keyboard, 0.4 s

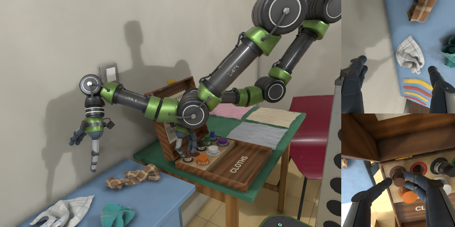R 21 506 886, 3 100 3, 69 -4 72, 25, tips 0 -21 145, 12 20 146, -12 20 146. L -340 384 720, -48 88 0, 62 33 -71, 126, tips 0 75 145, 12 -74 147, -12 -74 147. Base. Camera 1357, -3 34 94, 100 10 0

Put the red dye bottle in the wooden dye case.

R> r10 z3
